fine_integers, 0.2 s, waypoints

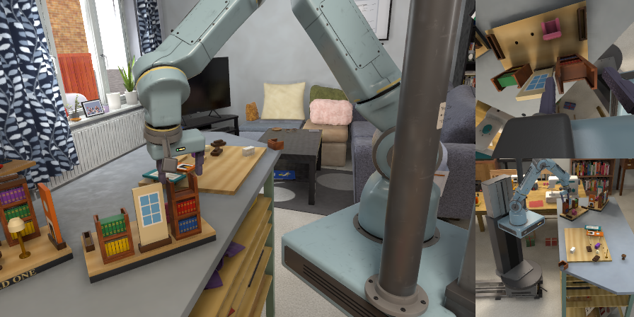R 307 405 161, 26 -2 -97, -5 -100 0, 67. Camera -281 599 393, 80 -50 -32, -54 -84 -4
30681,40467,16098,31056,-816,4034,6666

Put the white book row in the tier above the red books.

31181,39603,18301,31056,-396,3868,3466
